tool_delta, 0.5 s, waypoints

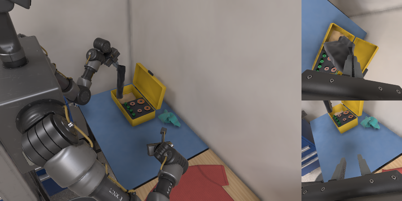R 50 870 682, -14 67 73, 98 0 19, 33. L -196 757 1226, 31 87 38, 59 -49 65, 2. Base. Camera 1072, 2 65 76, 100 -3 0

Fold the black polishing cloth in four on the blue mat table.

R500500500 L504496489500501499503 B500500500
